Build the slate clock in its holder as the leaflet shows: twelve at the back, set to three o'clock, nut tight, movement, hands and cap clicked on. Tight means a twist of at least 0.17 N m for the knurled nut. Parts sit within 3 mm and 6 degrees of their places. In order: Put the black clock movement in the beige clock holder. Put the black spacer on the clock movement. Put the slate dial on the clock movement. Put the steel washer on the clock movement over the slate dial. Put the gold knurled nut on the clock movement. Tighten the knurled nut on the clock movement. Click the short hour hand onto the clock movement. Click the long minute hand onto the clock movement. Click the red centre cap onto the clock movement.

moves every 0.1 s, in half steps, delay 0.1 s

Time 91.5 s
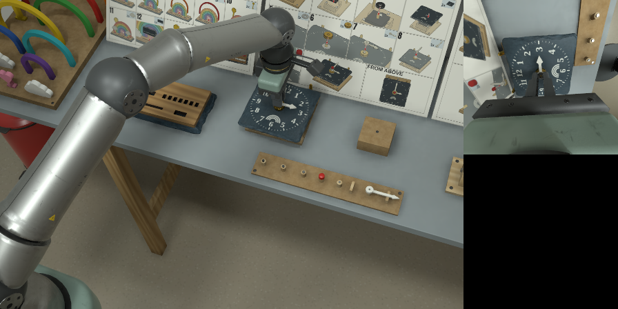C557 R501770454501600500462501407010e437681397

R500520500
R500526500e510512499
R500532500
R500532498498500502500
hold
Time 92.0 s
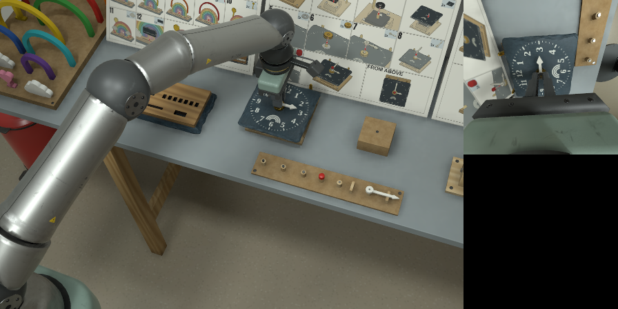C557 R501770454501600501462501407010e438682397

hold
R500518500
R500506500
R500502498
R500498500500500500512
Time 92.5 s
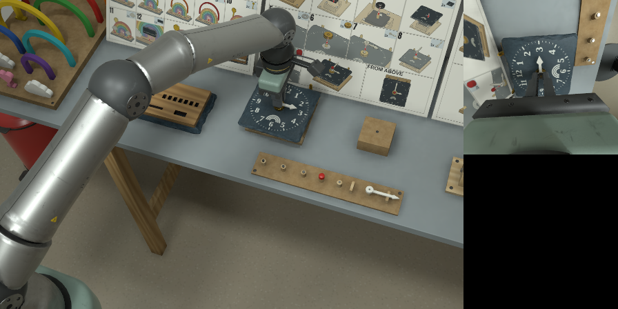C557 R501770454500600500462500407010e438682396

R500498500
hold
hold
hold
R500506500
R500512500
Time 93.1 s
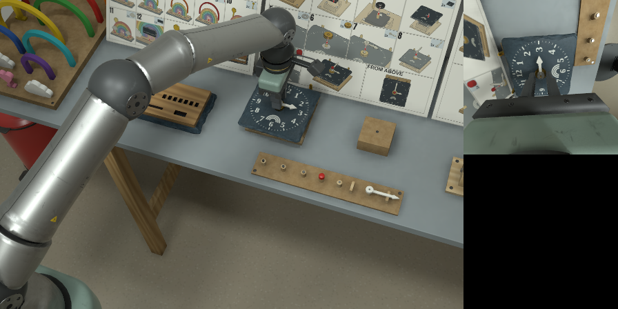C557 R501770454500600500462500407022e438682397

hold
hold
R500500500500500500478
hold
hold
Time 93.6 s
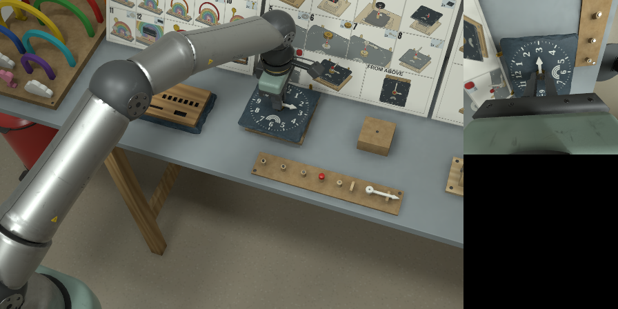C557 R501771454500600500462500407015e438682397

hold
R500500500
R500498500
R500496500
R500494500
hold
hold
R500496500
R500498500500500500511
R500500500
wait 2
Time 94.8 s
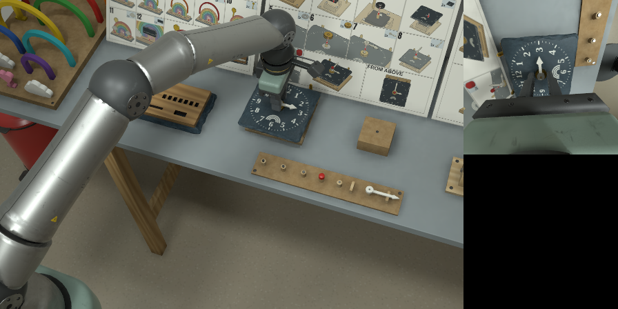C557 R501771454500600500462500407026e438682397

hold
hold
R500484500
R504468496500500500503
R520468476
R540478451
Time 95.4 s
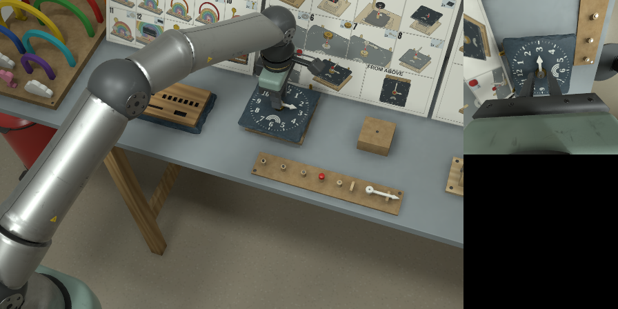C557 R502767453500600500462500407029e438680395

R558490435
R564498429
R564504425
R564504425
R564504425500498500500
